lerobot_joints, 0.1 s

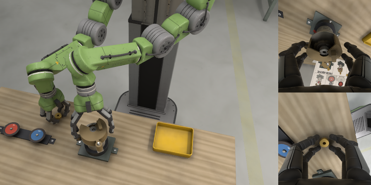R joints 12 -10 53 60 133 129 -34, 492 -285 18, 0 0 -100, -91 41 0, 24, tips 18 -20 146, 18 20 147, -18 20 147, -18 -20 147. L joints -38 17 49 43 118 121 107, 574 -82 133, 33 16 -93, -43 90 0, 103, tips 18 60 147, 18 -59 147, -18 -59 147, -18 59 147. Torso joints 773. Base. Camera 941 148 859, -61 -13 -78, -25 97 3
{"right_j1.pos": 12.0, "right_j2.pos": -9.9, "right_j3.pos": 53.3, "right_j4.pos": 59.9, "right_j5.pos": 133.5, "right_j6.pos": 129.3, "right_j7.pos": -34.4, "right_grip.pos": 19, "right_thumb_x.pos": 18.4, "right_thumb_y.pos": -20.1, "right_thumb_z.pos": 146.4, "right_index_x.pos": 18.4, "right_index_y.pos": 20.3, "right_index_z.pos": 146.8, "right_middle_x.pos": -18.4, "right_middle_y.pos": 19.8, "right_middle_z.pos": 146.8, "right_ring_x.pos": -18.4, "right_ring_y.pos": -19.5, "right_ring_z.pos": 146.7, "left_j1.pos": -38.1, "left_j2.pos": 16.9, "left_j3.pos": 49.2, "left_j4.pos": 42.6, "left_j5.pos": 118.5, "left_j6.pos": 121.5, "left_j7.pos": 107.4, "left_grip.pos": 82, "left_thumb_x.pos": 18.4, "left_thumb_y.pos": 60.2, "left_thumb_z.pos": 146.8, "left_index_x.pos": 18.4, "left_index_y.pos": -59.0, "left_index_z.pos": 147.1, "left_middle_x.pos": -18.4, "left_middle_y.pos": -59.0, "left_middle_z.pos": 147.1, "left_ring_x.pos": -18.4, "left_ring_y.pos": 58.9, "left_ring_z.pos": 147.1, "t1.pos": 773.1, "forward.pos": 0.0, "left.pos": 0.0, "turn_left.pos": 0.0}

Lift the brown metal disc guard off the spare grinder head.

{"right_j1.pos": 12.0, "right_j2.pos": -9.8, "right_j3.pos": 53.3, "right_j4.pos": 59.9, "right_j5.pos": 133.5, "right_j6.pos": 129.3, "right_j7.pos": -34.4, "right_grip.pos": 19, "right_thumb_x.pos": 18.5, "right_thumb_y.pos": -20.2, "right_thumb_z.pos": 146.8, "right_index_x.pos": 18.4, "right_index_y.pos": 20.2, "right_index_z.pos": 146.0, "right_middle_x.pos": -18.4, "right_middle_y.pos": 19.2, "right_middle_z.pos": 146.8, "right_ring_x.pos": -18.4, "right_ring_y.pos": -19.9, "right_ring_z.pos": 146.7, "left_j1.pos": -38.1, "left_j2.pos": 17.0, "left_j3.pos": 48.8, "left_j4.pos": 42.7, "left_j5.pos": 118.8, "left_j6.pos": 121.0, "left_j7.pos": 107.8, "left_grip.pos": 84, "left_thumb_x.pos": 18.4, "left_thumb_y.pos": 61.2, "left_thumb_z.pos": 146.4, "left_index_x.pos": 18.4, "left_index_y.pos": -60.8, "left_index_z.pos": 146.6, "left_middle_x.pos": -18.4, "left_middle_y.pos": -60.8, "left_middle_z.pos": 146.6, "left_ring_x.pos": -18.4, "left_ring_y.pos": 60.8, "left_ring_z.pos": 146.6, "t1.pos": 773.1, "forward.pos": -0.1, "left.pos": -0.1, "turn_left.pos": 0.0}
